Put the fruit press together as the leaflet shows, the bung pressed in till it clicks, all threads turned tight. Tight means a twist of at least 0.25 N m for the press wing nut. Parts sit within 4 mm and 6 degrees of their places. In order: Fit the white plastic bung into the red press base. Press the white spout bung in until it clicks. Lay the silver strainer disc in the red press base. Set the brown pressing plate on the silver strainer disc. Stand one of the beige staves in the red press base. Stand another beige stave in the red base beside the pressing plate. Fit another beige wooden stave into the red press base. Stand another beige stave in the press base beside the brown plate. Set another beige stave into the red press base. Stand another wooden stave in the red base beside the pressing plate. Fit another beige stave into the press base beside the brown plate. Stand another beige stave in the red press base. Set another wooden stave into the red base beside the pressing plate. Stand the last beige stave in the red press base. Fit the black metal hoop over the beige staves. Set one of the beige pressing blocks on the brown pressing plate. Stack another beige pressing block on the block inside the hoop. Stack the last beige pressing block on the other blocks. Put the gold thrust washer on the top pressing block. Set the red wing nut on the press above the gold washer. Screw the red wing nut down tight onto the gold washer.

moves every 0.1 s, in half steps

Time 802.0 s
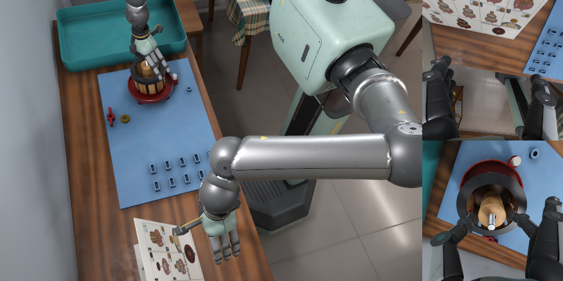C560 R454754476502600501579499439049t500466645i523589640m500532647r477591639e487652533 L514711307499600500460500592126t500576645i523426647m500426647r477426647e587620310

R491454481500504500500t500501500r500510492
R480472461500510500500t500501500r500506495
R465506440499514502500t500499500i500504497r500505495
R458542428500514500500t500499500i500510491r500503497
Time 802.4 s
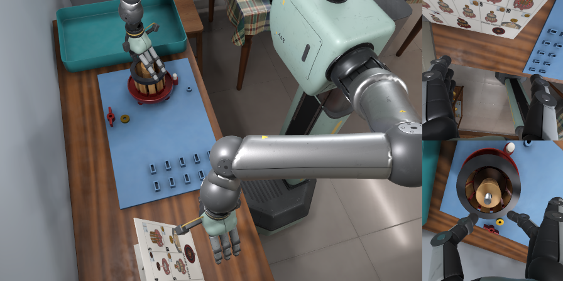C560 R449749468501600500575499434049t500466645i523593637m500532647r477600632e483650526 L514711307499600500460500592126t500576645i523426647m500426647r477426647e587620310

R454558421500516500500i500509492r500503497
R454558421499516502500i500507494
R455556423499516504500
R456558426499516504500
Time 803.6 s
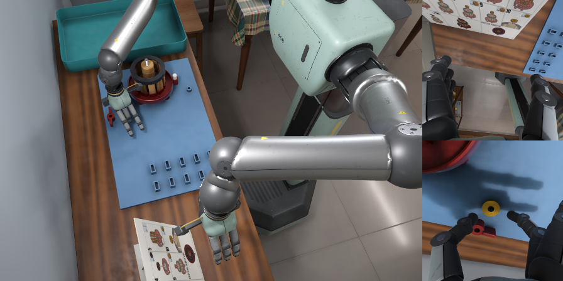C560 R431785437500600500559500419049t500466645i523603629m500532647r477602629e474673485 L514711306499600500460500592126t500576645i523426647m500426647r477426647e587620310

hold
hold
R500512500
R501524502502500501500
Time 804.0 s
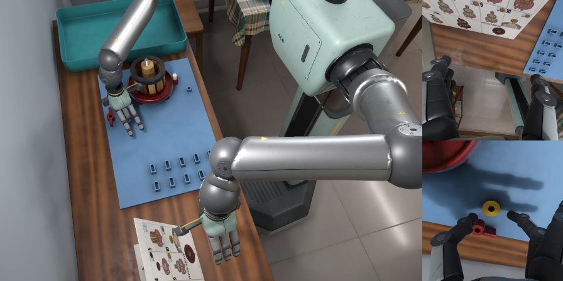C560 R431786437500600500559500419049t500466645i523603629m500532647r477602629e474674484 L514711306499600500460500592126t500576645i523426647m500426647r477426647e587620310

R503528503
R501524502
R502516501
hold
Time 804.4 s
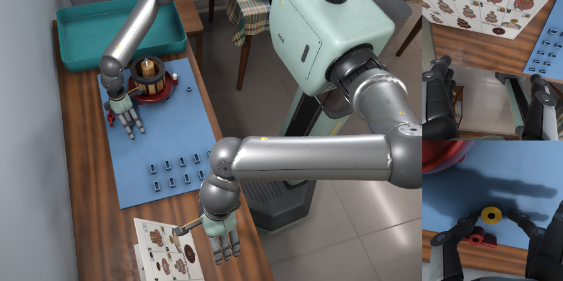C560 R431791437500600501559501419049t500466645i523603629m500532647r477602629e474677482 L514711306499600500460500592126t500576645i523426647m500426647r477426647e587620310

hold
Rt500502500m500498500
Rt500505500m500495500
hold
Rt500505500m500495500
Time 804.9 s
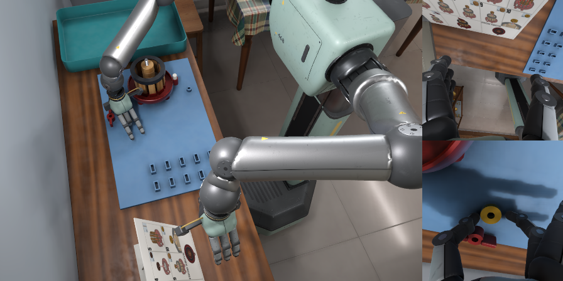C560 R431791437500600501559500419042t500469645i523603629m500529647r477602629e474678482 L514711306499600500460500592126t500576645i523426647m500426647r477426647e587620310

Rt500505500m500495500
Rt500505500m500495500
Rt500505500m500495500
Rt500505500m500495500
Rt500499500m500498500
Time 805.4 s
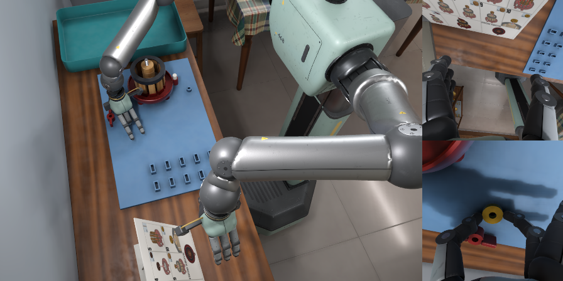C560 R431791437500600501559500419033t500474645i523603629m500525647r477602629e475677482 L514711306499600500460500592126t500576645i523426647m500426647r477426647e587620310

Rt500503499i500499501m500494498r500499501
R503494505t500505498i500496503m500491497r500496503
R507468510500498500500i500494505m500492498r500494505
R512438518500494500500t500504499i500494505m500496499
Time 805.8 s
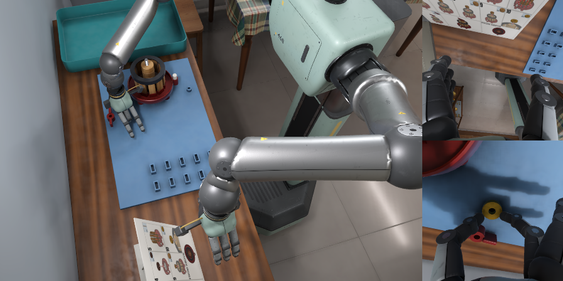C560 R431787438500600501560501420023t500477644i523598633m500518645r477598632e474676484 L514711306499600500460500592126t500576645i523426647m500426647r477426647e587620310

R520416533500490500500i500494505m500498500r500496503
R529410545500486500500t500502500m500499500r500496503e501430565
R530410550500484500500t500500501i500507494m500500501r500506495
R530412550500484500500t500502501m500498501
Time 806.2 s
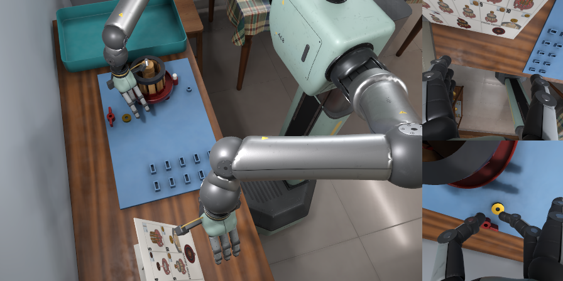C560 R437768448499600501568501427022t500479644i523598634m500518646r477598632e474661499 L514711306499600500460500592126t500576645i523426647m500426647r477426647e587620310

R524432540501488498500t500503501m500498501
R513466520501494498500m500497501
Rt500504500m500496500
Rt500505500m500495500
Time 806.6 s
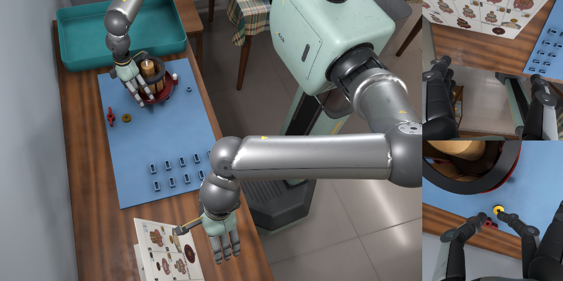C560 R439762451500600501571500430015t500482645i523603629m500514646r477602629e476656506 L514711306499600500460500592126t500576645i523426647m500426647r477426647e587620310

R500500500500500500500m500495500
Rt500504500m500495500
Rt500504500m500495500
Rt500504500m500495500
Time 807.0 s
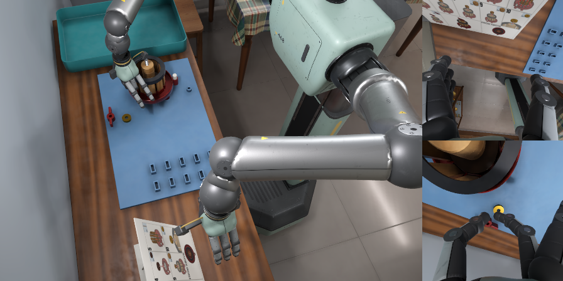C560 R439762451500600501571500430004t500487645i523603629m500509647r477602629e476656506 L514711306499600500460500592126t500576645i523426647m500426647r477426647e587620310

R502498501t500504500m500495500
R501496498t500499500m500504500
R498492493500502500500m500505500
R494496486500506500500t500499500m500504500
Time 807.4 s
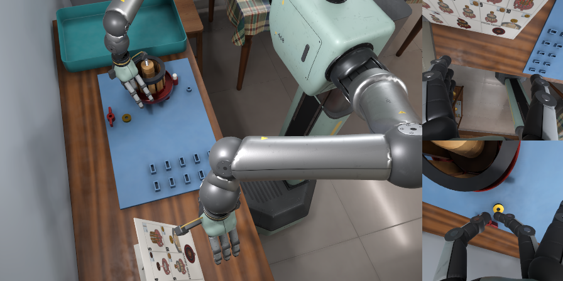C560 R438761450500600501570500429005t500487645i523603629m500510647r477602629e476656505 L514711306499600500460500592126t500576645i523426647m500426647r477426647e587620310

R489528474500510500500t500497500m500504500
R483564464500512500500t500498500
R482580462498512499500t500495500m500505500
R481576464498512501500t500498500m500502500
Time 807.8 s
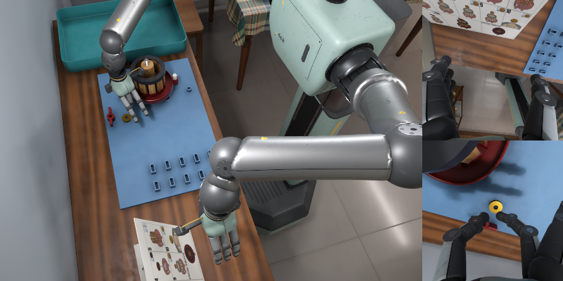C560 R434774442501600500564500423012t500484645i523603629m500514647r477602629e474664495 L514711306499600500460500592126t500576645i523426647m500426647r477426647e587620310

R487570472499510502500t500496500m500504500
R493560481499508502500t500493500m500507500
R498532493t500490500m500510500
R501508498t500489500m500511500
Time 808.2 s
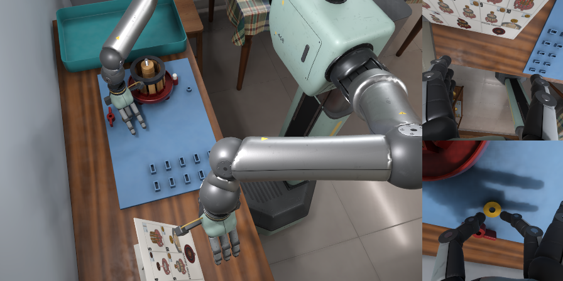C560 R432785439500600500560500420027t500477645i523603629m500522647r477602629e474673487 L514711306499600500460500592126t500576645i523426647m500426647r477426647e587620310

R502498501t500488500m500512500
Rt500490500m500509500
hold
hold
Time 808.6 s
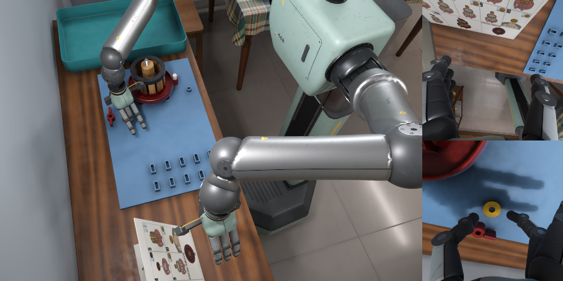C560 R432785439500600500560500420048t500467645i523603629m500532647r477602629e474673487 L514711306499600500460500592126t500576645i523426647m500426647r477426647e587620310

R501510502
R501522502
R502530501
R500526500
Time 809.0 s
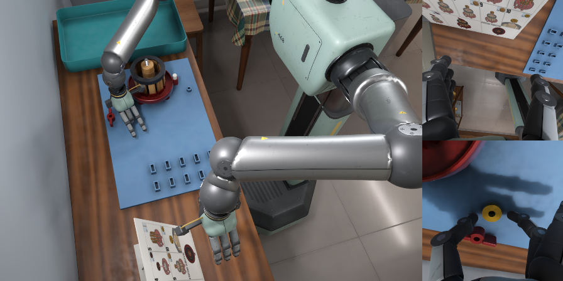C560 R432790438500600500560500420049t500466645i523603629m500532647r477602629e474676486 L514711306499600500460500592126t500576645i523426647m500426647r477426647e587620310

R501516502
R501504502500500500500
hold
R504498501t500502500m500498500
Rt500505500m500495500
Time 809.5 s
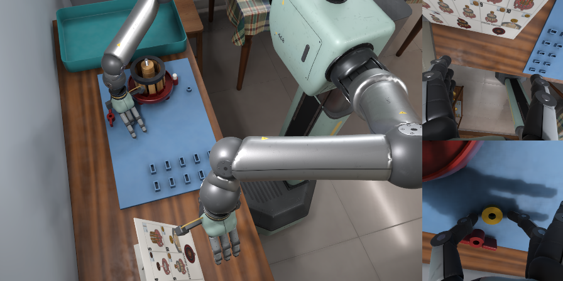C560 R432791438500600500560500420049t500466645i523603629m500532646r477602629e474677485 L514711306499600500460500592126t500576645i523426647m500426647r477426647e587620310

hold
R501498502t500505500m500495500
Rt500505500m500495500
Rt500505500m500495500
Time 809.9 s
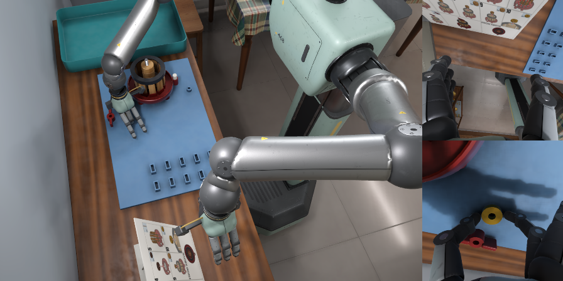C560 R432791439500600500560500420038t500471645i523603629m500526646r477602629e474677485 L514711306499600500460500592126t500576645i523426647m500426647r477426647e587620310

Rt500505500m500495500
Rt500502500m500495500
Rt500503499i500499500m500496499r500499501
Rt500505498i500496503m500493497r500497503
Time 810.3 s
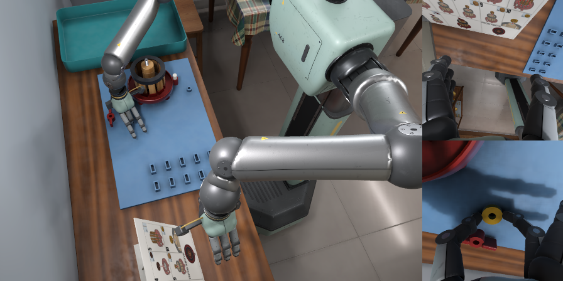C560 R432791438500600500560500420033t500473645i523601630m500524647r477602629e474677485 L514711306499600500460500592126t500576645i523426647m500426647r477426647e587620310

Ri500494505r500495504
R501496502t500506499i500494505m500492498r500494505
R502492501i500494505r500494505
R502486501i500494505r500494505
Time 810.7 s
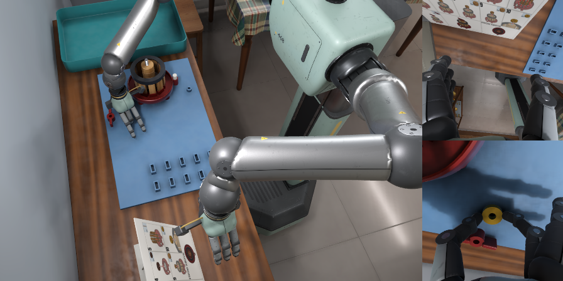C560 R432790438500600500560500420032t500474645i523595636m500523646r477596635e474677485 L514711306499600500460500592126t500576645i523426647m500426647r477426647e587620310

R503476503500498500500t500505499i500493505m500493499r500493505e495484495
R507454512500496500500t500504499i500497502m500494499e496462513
R513432522500494500500i500501499e495452534
R519420534500490500500i500501499
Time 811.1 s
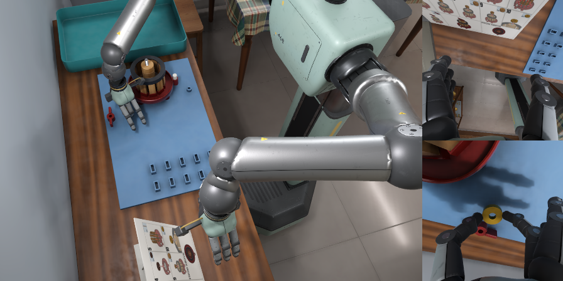C560 R434780441500600500563500422032t500474645i523591638m500524647r477590639e474669490 L514711306499600500460500592126t500576645i523426647m500426647r477426647e587620310

R526414542500486500500
R528412547500486500500i500499501m500493498
R530414550500486500500t500505499i500497501m500492498r500499501
R530418550501484498500m500491498r500497502
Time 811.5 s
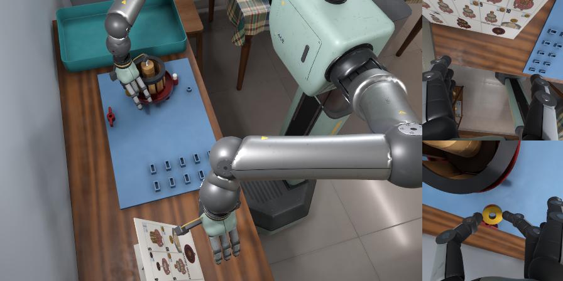C560 R440761452499600500571501430032t500474645i523589639m500524647r477589639e476657506 L514711306499600500460500592126t500576645i523426647m500426647r477426647e587620310

R531420554501482498500i500498501e521450558
R535428560500480500500i500497502
R540434565500478500500r500498501
R544442572501478498500
